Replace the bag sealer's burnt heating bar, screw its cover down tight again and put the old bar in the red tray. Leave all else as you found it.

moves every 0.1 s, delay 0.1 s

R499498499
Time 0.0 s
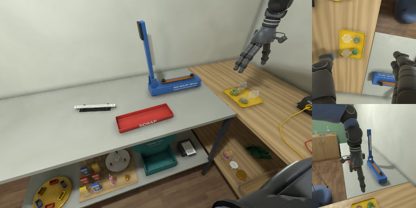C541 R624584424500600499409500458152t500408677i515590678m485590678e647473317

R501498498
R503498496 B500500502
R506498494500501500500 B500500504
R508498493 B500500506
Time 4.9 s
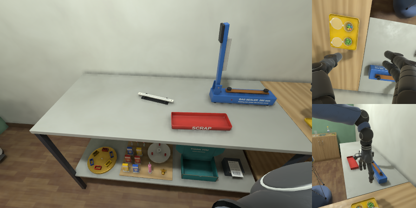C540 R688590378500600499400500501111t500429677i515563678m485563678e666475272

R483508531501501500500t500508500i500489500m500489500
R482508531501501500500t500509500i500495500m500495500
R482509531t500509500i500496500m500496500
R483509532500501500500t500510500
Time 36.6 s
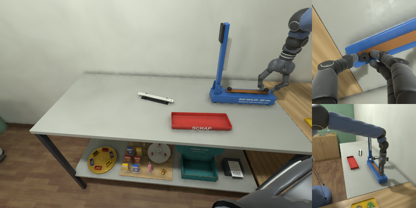C541 R664621425500600500420500560031t500473676i515526678m485527678e663499319

R499499498500552500500t500504500i500495500m500495500e510525501
R498498498500550500500t500504500i500495500m500495500
R498498498500540500500t500504500i500495500m500495500
R499499498500521500500t500504500i500495500m500495500
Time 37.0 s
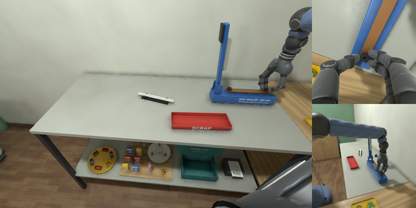C541 R663621425500600500482500598020t500478676i515520678m485520678e668508318

Rt500499500i500495500m500495500
Rt500502499i500498499m500498499
Rt500506498i500496498m500496498
R499499498500490500500t500511496i500493497m500494497
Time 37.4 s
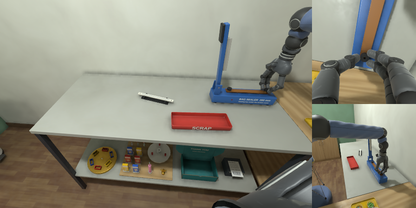C541 R664622425500600500493500600017t500478676i515517678m485518678e669511317

R500498499500471500500t500508497i500495498m500495498
R500498499500456500500t500508497i500494498m500495498e490484507
R500498499500450500500t500509497i500493498m500494498
R500498500500449500500
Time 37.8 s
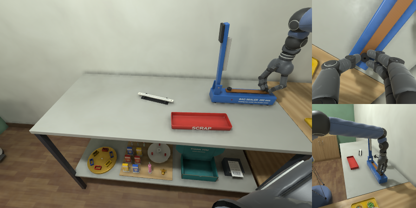C541 R664622425500600500448500586014t500480676i515517678m485517677e667506318

R500498500501449500500
R500498500501448500500e486481508
R500497500501448500500t500510497
R499498500500447500500
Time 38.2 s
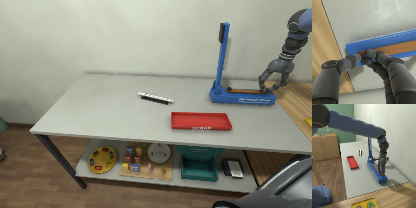C541 R664622425500600500406500535014t500480676i515517678m485516677e661497320

R499498500500447500500
R499498500501446500500
R499498500501445500500e479481512
R498498500501445500500
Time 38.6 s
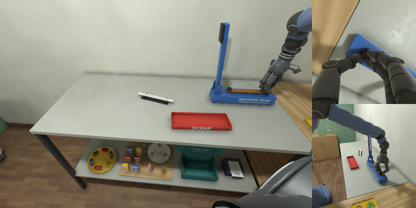C541 R664622426500600500414500448013t500481676i515517678m485516677e654487323

R498498500501445500500
R498498500501445500500
R498498499501445500500
R498498499501444500500t500508497i500491497
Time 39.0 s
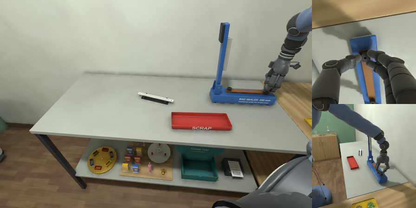C541 R664621426500600500480500402013t500481676i515518678m485517677e643477328

R498498499501445500500
R498497499501445500500
R498497498500445500500
R498497498500445500500
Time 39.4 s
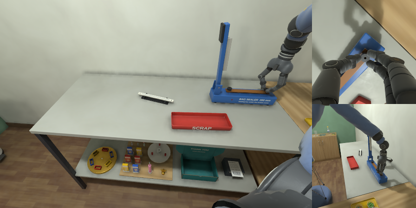C541 R663621426500600500559500419013t500482676i515517678m485517677e632470333

R498496498501445500500
R499496498501446500500
R499496498501464500500
R500497499500485500500
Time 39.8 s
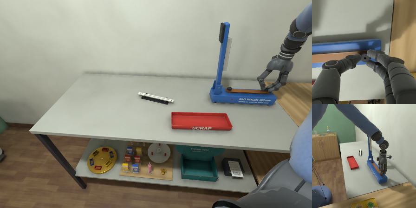C541 R663621425500600500597500477013t500481676i515517678m485517677e619465339

R500498499
hold
R499498499501501500500
R499494497
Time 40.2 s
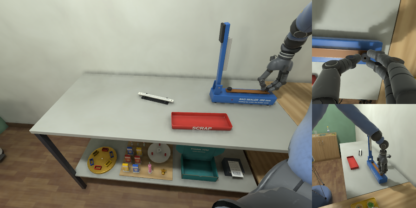C541 R663621425500600499600500491013t500481676i515517678m485517677e617464341

R500490495e506501496
R499490490e511501492
R498494486e512501491
R498498488
